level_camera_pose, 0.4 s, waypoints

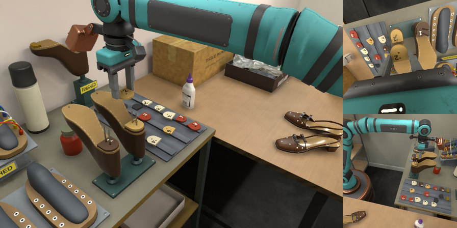R -117 363 627, 0 100 0, -60 0 -80, 43. Base. Camera 622, 2 57 82, 100 -3 0
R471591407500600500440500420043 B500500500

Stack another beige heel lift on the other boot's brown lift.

R462598385500600500439500421034
